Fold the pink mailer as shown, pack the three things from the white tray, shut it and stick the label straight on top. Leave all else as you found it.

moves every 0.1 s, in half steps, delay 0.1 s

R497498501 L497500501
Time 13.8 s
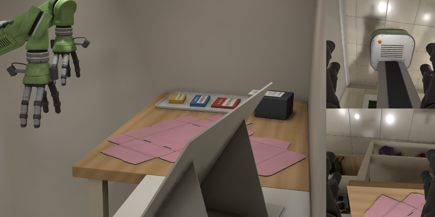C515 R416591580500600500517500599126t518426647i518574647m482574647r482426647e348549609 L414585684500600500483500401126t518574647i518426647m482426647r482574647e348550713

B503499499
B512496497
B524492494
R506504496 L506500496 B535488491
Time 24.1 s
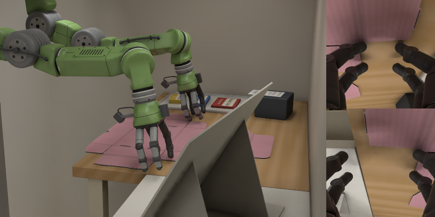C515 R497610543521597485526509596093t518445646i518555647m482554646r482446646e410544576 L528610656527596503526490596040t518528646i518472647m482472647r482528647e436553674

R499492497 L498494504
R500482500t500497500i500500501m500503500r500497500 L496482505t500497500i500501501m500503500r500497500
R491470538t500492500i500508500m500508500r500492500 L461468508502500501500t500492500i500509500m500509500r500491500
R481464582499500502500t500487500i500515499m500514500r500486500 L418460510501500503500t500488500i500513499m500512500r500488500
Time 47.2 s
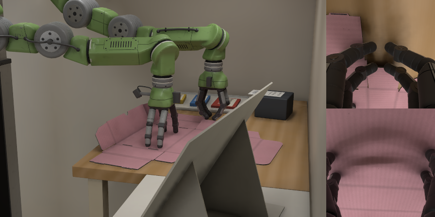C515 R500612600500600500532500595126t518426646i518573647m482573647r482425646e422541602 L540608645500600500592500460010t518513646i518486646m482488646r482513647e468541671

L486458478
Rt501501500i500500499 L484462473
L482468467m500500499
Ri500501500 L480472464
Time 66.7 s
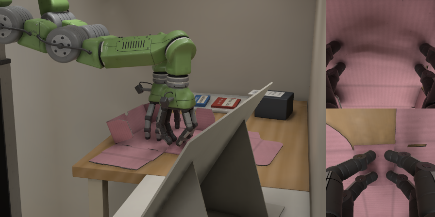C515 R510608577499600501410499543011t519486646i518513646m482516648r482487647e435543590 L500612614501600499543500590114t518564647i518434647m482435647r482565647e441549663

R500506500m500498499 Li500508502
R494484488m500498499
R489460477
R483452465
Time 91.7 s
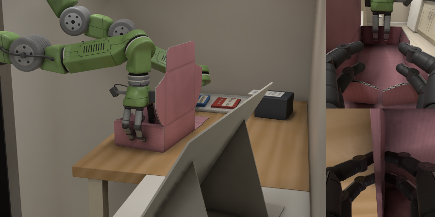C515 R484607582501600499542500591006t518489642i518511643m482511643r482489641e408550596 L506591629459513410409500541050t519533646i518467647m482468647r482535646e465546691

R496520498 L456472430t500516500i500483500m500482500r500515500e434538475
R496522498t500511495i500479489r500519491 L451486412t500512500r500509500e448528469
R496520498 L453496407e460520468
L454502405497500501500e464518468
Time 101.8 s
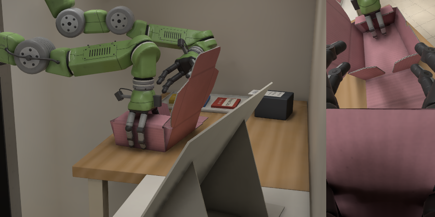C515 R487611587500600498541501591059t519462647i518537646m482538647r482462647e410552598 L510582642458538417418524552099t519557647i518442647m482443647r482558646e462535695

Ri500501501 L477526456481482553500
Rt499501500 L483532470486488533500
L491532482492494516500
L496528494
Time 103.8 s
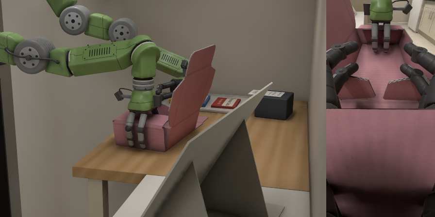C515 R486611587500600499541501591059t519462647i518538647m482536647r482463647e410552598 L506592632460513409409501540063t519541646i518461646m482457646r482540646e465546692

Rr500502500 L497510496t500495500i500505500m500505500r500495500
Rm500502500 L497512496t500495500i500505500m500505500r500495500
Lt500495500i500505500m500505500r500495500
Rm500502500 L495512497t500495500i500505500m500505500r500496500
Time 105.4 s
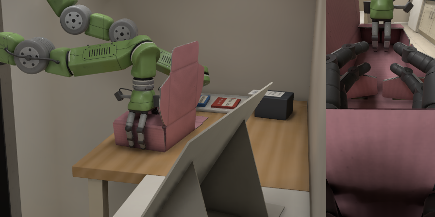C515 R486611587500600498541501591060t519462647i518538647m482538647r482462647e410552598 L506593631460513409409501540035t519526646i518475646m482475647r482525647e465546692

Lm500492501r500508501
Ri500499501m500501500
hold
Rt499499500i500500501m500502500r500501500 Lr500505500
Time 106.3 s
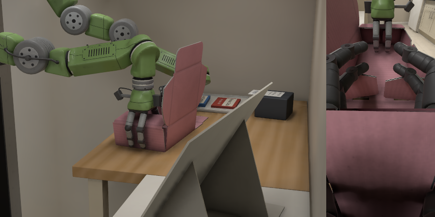C515 R486611588500600500540500591065t518459647i518540648m482542647r482461646e410552598 L507593631460513409409501540036t519526646i518474647m482474647r482529646e465546692

R503480508t500499500i500502499m500501500r500495500 Lr500501501
R503476508t500494500i500506499m500505500r500491500
R504476506503500499500t500498500i500502500m500502500r500497500
R504476506505500498500t500493500i500506500m500507500r500495500 Lr500501500
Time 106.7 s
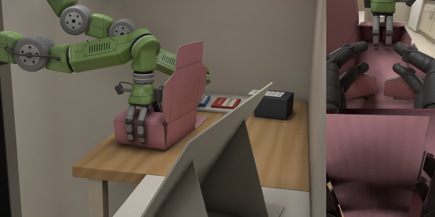C515 R487606589501600500540500591076t518453647i518545647m482545647r482453647e410550598 L507593631460513409409501540036t519526646i518474647m482474647r482528647e465546692

R502478505508500497500t500498500i500502500m500502500r500501500
R503480504512500494500t500493500i500507500m500507500r500495500
R501486503517500493500t501498500i500501500m500501500r500499500
R502486501523500489500t501493499i500506500m500506500r500494500
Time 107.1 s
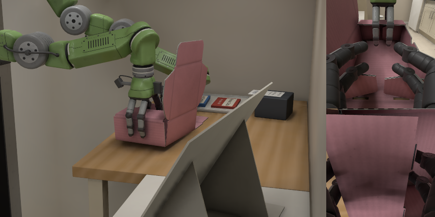C515 R487602591503600506540493591087t518447647i518550647m482550647r482448647e410548597 L507593631460513409409501540036t519526646i518474647m482474647r482527647e465546692

R500486500528500487500t500498499i500501499m500501499r500499500
R497482496534500485500t500495499i500506499m500507499r500495500
R497480492539500483500t500501501i500501500m500502500r500500501
R496480489545500479500t500498501i500507500m500507500r500496500
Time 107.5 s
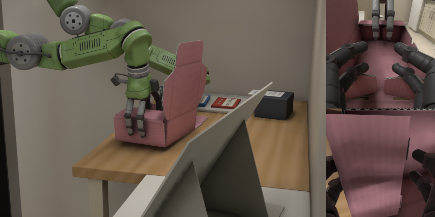C515 R488598591512596526539471588097t519441646i518554646m482554646r482441646e406549593 L507593631460513409409501540036t519526646i518474647m482474647r482527647e465546692

R492480485551500478500i500505500
R490482480551500476500r500498500 Lr500502500
R491484478551500476500t499502500i500501500m500499500r500501500
R491486478548500478500t499503500i500499500m500499500r500503500
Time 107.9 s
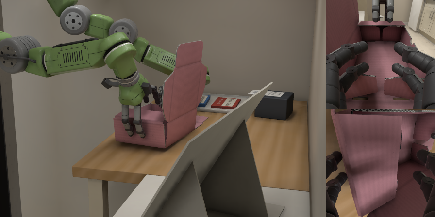C515 R487593589526578557532437571107t519437646i518560646m482560647r482437646e401550587 L506593631460513409409501540036t519526646i518474647m482474647r482527647e465546692

R491490478543500480500t500504500r500504500 Lr500502500
R494494484528500487500t500504501r500504501 Lm500494501
Rr500504501
R499500502503500499500t500503501
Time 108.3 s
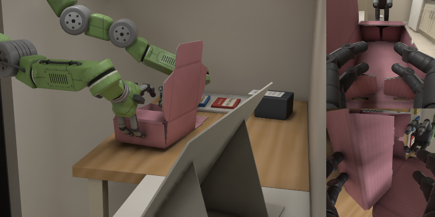C515 R485591585534554577522416549104t518439646i518560646m482560646r482439646e400552580 L506593631460513409408501540036t519526646i518474647m482474647r482526646e465546692

hold
Rt500503500r500503500
hold
Rt501500500i500497500m500497500r500501500
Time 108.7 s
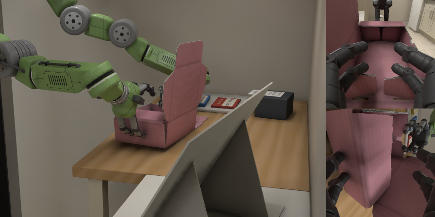C515 R485591585535553577521415548103t518441647i518560646m482560646r482440647e400552580 L506593631460513409409502540036t519526646i518474647m482473647r482526646e465546692

R499506502499500502500t500506501i500489501m500489501r500510501 Lr500503501
R500510500497500501500
R500510500496500503500t500507501i500491501m500491501r500510501
R502510501495500502500t500506500i500494500m500494500r500508500
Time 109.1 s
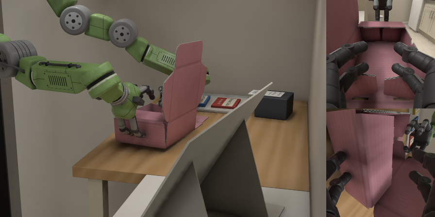C515 R485592585534554577522416549091t518444647i518552647m482552647r482445647e400552580 L506593631460513409409502540036t519526646i518474647m482474647r482526647e465546692

R501510503495500502500t500505500i500495500m500495500r500508500
R501510503492500503500t500506500i500495500m500495500r500508500
R501508503489500504500t500506499i500494499m500494499r500509500
R501508503488500506500t500507499i500494499m500494499r500509500
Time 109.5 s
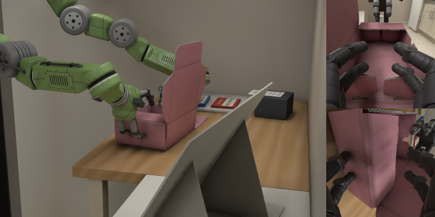C515 R485594585533558574523419553079t518450647i518545647m482545647r482451647e400552581 L506593631460513409409501540036t519526646i518474647m482474647r482526647e465546692

R501508503488500507500t500507499i500494499m500494499r500509499
R503506504488500507500t500507500i500494500m500494500r500509500 Lr500503500
R503506504487500505500t500508499i500492499m500493499r500510499
R501506503487500505500t500508499i500492499m500492499r500510499
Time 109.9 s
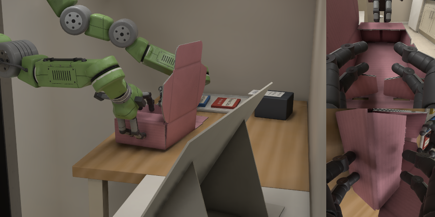C515 R485596585530566569527425560064t518458646i518538646m482538646r482458646e401552582 L506593631460513409409501540036t519526646i518474647m482474647r482526647e465546692

R500504504483500507500t500508499i500493499m500492499r500510499
R502504505480500510500t500504500i500497500m500496500r500506500
R504506506474500512500t500498500i500502500m500502500r500499500
R504506506472500513500t500499500i500501500m500502500r500499500
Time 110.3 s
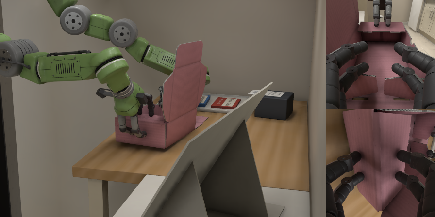C515 R485597585527576560531435569049t518465646i518531645m482530646r482465646e401552585 L506593631460513409409501540036t519526646i518474647m482474647r482526647e465546692

R504504506468500516500t500499500r500499500
R504504506465500517500t500500501i500500501m500500501r500502500
R502506505465500517500t500506500i500492499m500492499r500510499
R502506505466500515500
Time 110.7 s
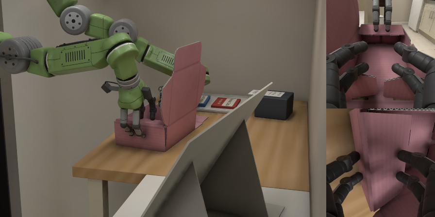C515 R485599586518590541537455582052t518463646i518532646m482532646r482463646e403550589 L506593631460513409409501540036t519526646i518474647m482474647r482526647e465546692

R502506505466500515500t500506499i500492499m500492499r500509499
R501506503466500515500t500506499i500493499m500492499r500509499
R500506500469500514500t500507499i500492499m500492499r500511498
R500508500472500511500t500508499i500492499m500491499r500512498
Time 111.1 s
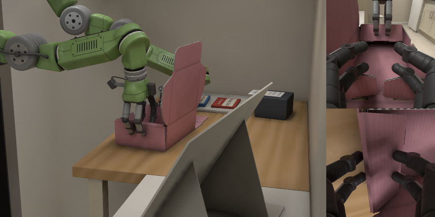C515 R485601586508598517540481590038t518470646i518524645m482524645r482470646e406549593 L506593631460513409409501540036t519526646i518474647m482474647r482526647e465546692

R500512500480500510500t500508499i500491498m500491498r500512497
R498514499485498508500t500508499i500490498m500490498r500513497
R499516497488498506500t500508498i500490497m500489497r500514496
R499518497492500503500t500509498i500490497m500489497r500514497
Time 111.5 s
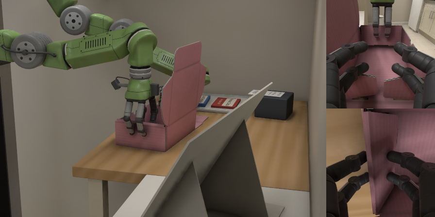C515 R485603585501600501540499591021t518478645i518515644m482515644r482478644e409548596 L506593631460513409409501540036t519526646i518474647m482474647r482526647e465546692

R498518499t500509498i500490497m500490497r500514496
R498516499503500499500t500509498i500491498m500491497r500515496
R498516499505500498500t500509498i500492498m500492497r500516495
R498516499505500498500t500509498i500492498m500491497r500516495
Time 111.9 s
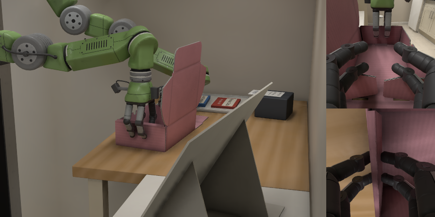C515 R485605583500600498541502591005t518485644i518507641m482506642r482485643e409549597 L506593631460513409409501540036t519526646i518474647m482473647r482526647e465546692

R496516498t500509497i500491497m500490496r500516495 Lm500494500r500504501
R497516496i500489495m500488495r500516494
R497516496t500509496i500487494m500486493r500517493
Rt500510496i500485493m500485493r500518493
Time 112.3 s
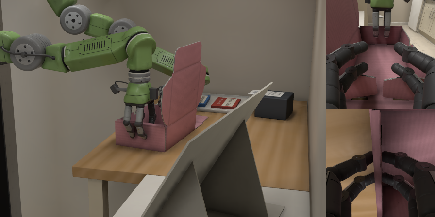C515 R484605583501600499541500591004t518487644i518507642m482507642r482487643e409550596 L506593631460513409409501540036t519526646i518474647m482473647r482526647e465546692

R497516496i500484493m500484492r500519492
Rt500511495i500483492m500482491r500520492 Lm500495501
R497518496t500512495i500482491m500481490r500520491
R497522496t500512494i500481490m500480489r500521490
Rt500513494i500480489m500479489r500522489 Lm500496501r500505500
R497524496t500514493i500479488r500524488
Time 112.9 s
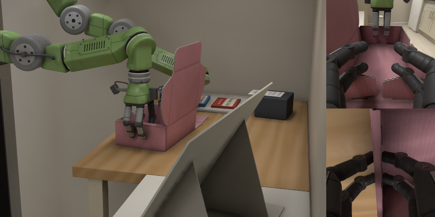C515 R484605583501600499541500591003t519488643i518507642m482507642r482488643e408550596 L506593631460513409409501540036t519526646i518474647m482472647r482526647e465546692

hold
hold
Re498510499 L494490493501500503500t500504500i500496500m500493500r500509500e480510499
L489472481501498503500t500509500i500491500m500487500r500516500
L474466452t500514500i500486500m500483499r500518499e441534485
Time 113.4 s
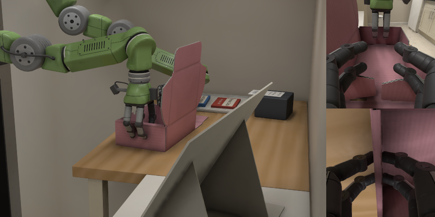C515 R484605583501600499541500591003t519488643i518507642m482507642r482488643e408550596 L505591631460513409408501540040t519528646i518472647m482469647r482531647e464547692

L458472425t500517500i500483500m500485499r500515500e437542474
L452486411t500516500i500483500m500487499r500512500
L456496406m500493500
L457504404r500503500
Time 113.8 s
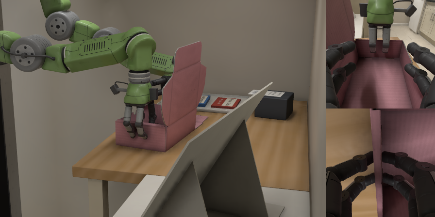C515 R485605583501600499541500591003t519488643i518507642m482507642r482488643e408550596 L498587615461513409408500540078t519548647i518453647m482451646r482549647e452554687

L457504404
L454508405
L455510408
R495522497 L464512421
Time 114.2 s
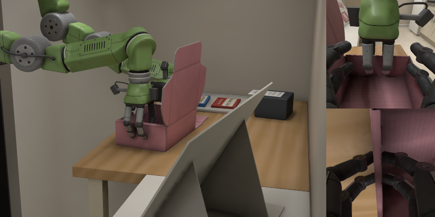C515 R485605583501600499541500591003t519488643i518507642m482507642r482488643e408550596 L488588595460513409408500540085t519550646i518450647m482449647r482551647e446557680

R495520497 L475512437
R495516497 L486516464
R495514497 L495518487
R496512498 L498518499
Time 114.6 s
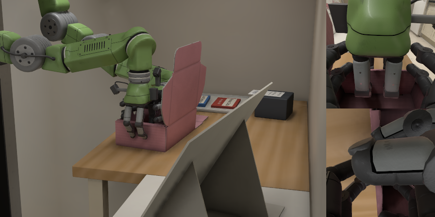C515 R484605583501600499541500591003t519488643i518507642m482507642r482488643e408550596 L484590585460512409408500540085t519550646i518450647m482449647r482551647e444558675

R496510498t500510495i500484492m500484492r500518492 L498514499
Rt500504499i500494498m500494498r500506498 L498518499
R496508498t500499500i500501500m500501500r500500501 L497522501
Rt500499500r500499500 L496524500
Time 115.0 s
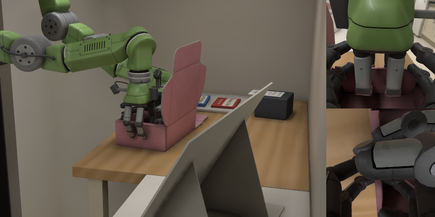C515 R484605583501600499541500591004t519487643i518508642m482508643r482487643e408550596 L485591584461511409408500539085t519550646i518450647m482451647r482553646e445558674

Rt500500499i500499499m500499499r500501499 L496524500m500498500r500497500
Ri500499499m500499499r500500499 L495524502m500497500r500496501
Rt500497500i500503500m500503500r500497500 Lm500496500
R498502499t500489502i500513502m500514502r500490502 L494524504r500495501
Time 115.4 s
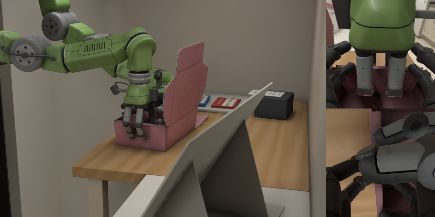C515 R484606583501600500541500591007t519486643i518510642m482510642r482486643e408550596 L485591585461511409408500539085t519550646i518450647m482452647r482554646e445558674

Rt500486503i500518504m500518504r500487503 L494524504m500495500r500494501
Rt500491503r500491503 L494524504m500495500
Ri500507502m500507502 Lm500495500
L496524505r500494500
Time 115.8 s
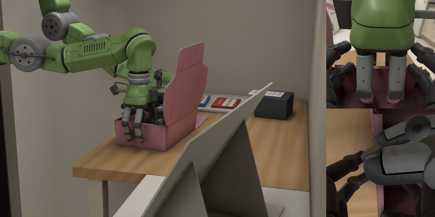C515 R484606583500600500541500591036t519473646i518526646m482526646r482475646e408550596 L485591585461511409408500539085t519550646i518450647m482450647r482552647e445558674

hold
Lm500495500
Rr500499500
hold
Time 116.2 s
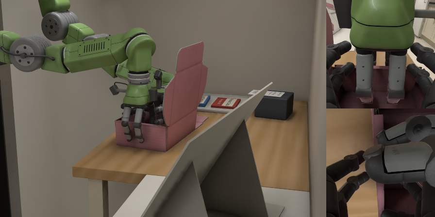C515 R484606583501600500541500591037t519473646i518526646m482527646r482474646e408550596 L485591585461511409408500539085t519550646i518450647m482450647r482552646e445558674

hold
Lm500495499r500494500
hold
Lm500494499r500493501
hold
L496520505
L496512505
L497502505
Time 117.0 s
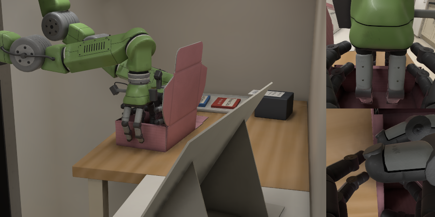C515 R484606583501600500541500591037t519473646i518526646m482527646r482473646e408550596 L485591585461511409408500540085t519550646i518450647m482449647r482551647e445558674

L499492506
L501484507
L500482504m500499500r500502500
Lm500503500r500504499
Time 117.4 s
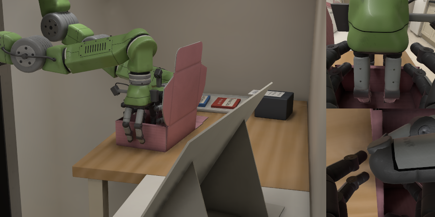C515 R485606582500600500541500591037t519473646i518526646m482527646r482473646e408550596 L485590586461512409408500540085t519550646i518450647m482445646r482546647e443558675

Lm500504500r500505499
L497500501
Lm500502501
hold
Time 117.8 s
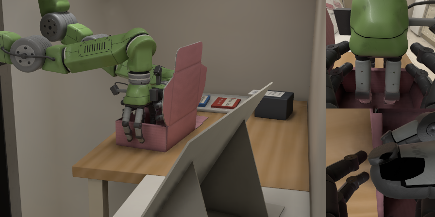C515 R484606582500600500541500591037t519473646i518526646m482527646r482473646e408550596 L485589586461513409408500540085t519551646i518450647m482448646r482550647e443558676

hold
L496498503m500501500
hold
hold
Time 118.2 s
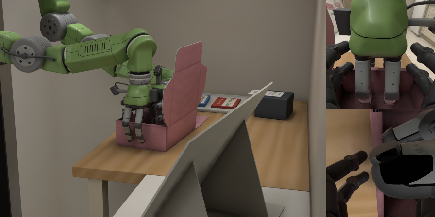C515 R484606582500600500541500591037t519473646i518526646m482527646r482473646e408550596 L485589586461512409408500540085t519550646i518450647m482449647r482550646e443558676

hold
R500504504t500497500i500503500m500502500r500498500 L510496525
R502508510m500503500r500497500 L522488552498500499500t500497500i500503500m500502500r500497500
R504508515t500495500i500505500m500505500r500495500 L535482576502504492500t500492500i500508500m500508500r500491500
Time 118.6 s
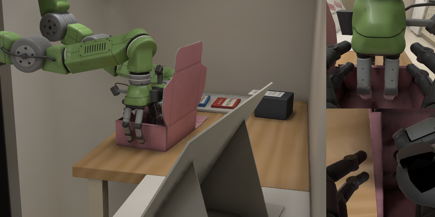C515 R484607583500600500541500591039t519472647i518528646m482527646r482472646e408551596 L486588590461512409408500540085t519550646i518450647m482449647r482550646e443558676

R504508515t500498500i500503500m500503500r500497500 L541480590504508482500t500488500i500512500m500512500r500488500
R505508513t500495500i500505500m500505500r500495500 L547478597511512468500i500512500m500512500r500488500
R504508511t500497500i500503500m500503500r500497500 L547480597516514457500t500494500i500512500m500512500r500488500
R505508513497500501500t500494500i500506500m500506500r500494500 L547480597520518448500t500493500i500512500m500512500r500488500
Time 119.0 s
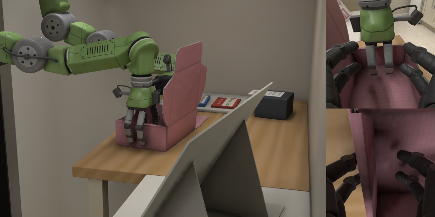C515 R486609586500600500541500591048t519467647i518532646m482532646r482468646e409551597 L495585609459524412412513545061t519539646i518461647m482461647r482538646e447555683

R505512513495500502500 L547482597520520443500t500489500i500512500m500512500r500488500
R502512510 L545482592521526441500t500488500i500512500m500512500r500488500
R498512504497500501500 L542488589521532441500t500488500i500512500m500512500r500488500
R497512501 L539492581518540444500t500489500i500505500m500505500r500495500
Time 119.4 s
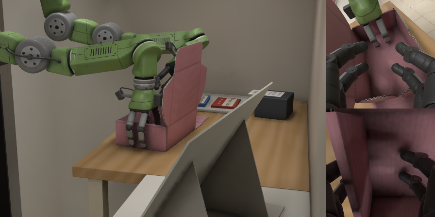C515 R487611588499600497541503591058t519463647i518537646m482537646r482463646e410551598 L505582629462553424430538561035t519527647i518475647m482475647r482524647e451549688

R496518498 L536496573515548445500t500495500i500505500m500505500r500495500
R496520498i500502501m500502501e503508499 L535502566517558446500t500499500i500502500m500502500r500499500e535454497
R496522498e502510501 L533506562516564448500t500496499i500509498m500509498r500492498
L531508557517568450500t500498500i500501500m500502500r500499500
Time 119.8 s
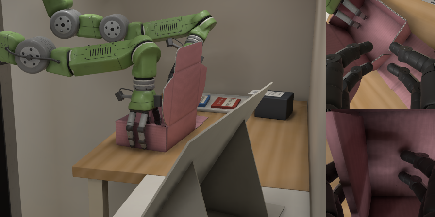C515 R487612588500600498540502592058t519462647i518536645m482536646r482462646e410552598 L512583646463575445475549584022t519520647i518481647m482481647r482519647e458542689

Ri500503502m500503501 L529510556517570450500t500496499i500506498m500506498r500495498
Rm500504502 L528510553517574450500t500500501i500497501m500497501r500502501
Ri500504503 L522514551516576452500r500502501
Rm500505502 L522516548514576456500m500497501
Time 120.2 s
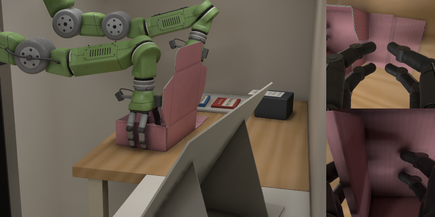C515 R487612588500600499540501592058t519462647i518536645m482536646r482462646e410552598 L518586659472592472536537586016t519517646i518485646m482484646r482516646e460539688

Ri500505503 L521520545513576459500t500501500
L519526540513580464500
Rm500506501 L517532535510582469500
Ri500506502 L515536529508584477500
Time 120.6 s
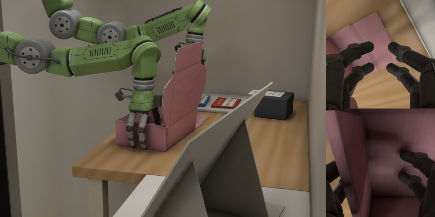C515 R487612588500600499540501592058t519462647i518536646m482536646r482462646e411552598 L522591669489599491584514552020t519518647i518482647m482483647r482517647e457548687

Rm500507502 L513542524510584483500
L511544519512586488500
L508546515511584492500
Ri500507502m500508501 L505540513509574495500
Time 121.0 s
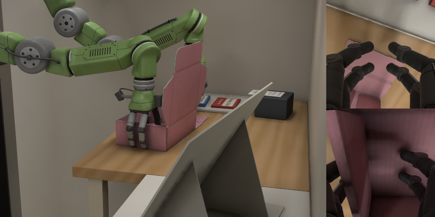C515 R487612588500600499540501592058t519462647i518536646m482536647r482462646e411552598 L525600675498600502600502493020t519518647i518482647m482483647r482517647e455561686

L504532511506558496500
L502518505504534497500
Ri500507502m500508501
Rm500509501
